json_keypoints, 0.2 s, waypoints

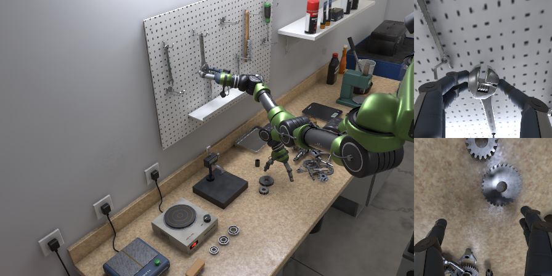R 601 -222 44, 0 0 -100, 100 0 0, 126, tips 0 -75 146, 12 74 147, -12 74 147. L 915 -58 584, 100 -3 3, 3 96 26, 47, tips 0 33 145, 12 -32 146, -12 -31 146. Camera -128 1085 1254, 57 -61 -55, -76 -65 -5
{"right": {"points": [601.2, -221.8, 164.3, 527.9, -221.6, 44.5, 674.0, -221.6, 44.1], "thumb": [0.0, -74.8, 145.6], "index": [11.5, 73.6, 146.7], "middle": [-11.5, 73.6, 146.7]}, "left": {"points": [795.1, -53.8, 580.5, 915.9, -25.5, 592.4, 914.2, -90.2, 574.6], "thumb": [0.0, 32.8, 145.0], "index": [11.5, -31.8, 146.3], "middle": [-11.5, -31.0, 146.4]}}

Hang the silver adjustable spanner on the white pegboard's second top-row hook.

{"right": {"points": [601.0, -221.6, 164.3, 527.8, -221.6, 44.4, 673.9, -221.6, 44.2]}, "left": {"points": [794.9, -53.8, 581.1, 915.7, -23.7, 593.6, 913.9, -92.0, 574.8], "thumb": [0.0, 34.8, 144.9], "index": [11.5, -34.4, 146.3], "middle": [-11.5, -33.6, 146.5]}}
